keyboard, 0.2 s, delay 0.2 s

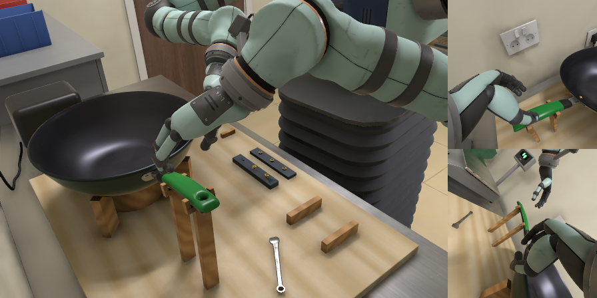R -44 363 618, -19 92 -34, -21 -38 -90, 9, tips 14 24 90, 14 55 92, 6 36 62. L -68 284 423, -26 89 37, 82 0 58, 46, tips 12 -10 105, 18 -69 105, 3 -69 105. Base. Camera 1397, -4 56 83, 100 7 0

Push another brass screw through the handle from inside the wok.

R> d16 f29 w17 i5 q3 j5
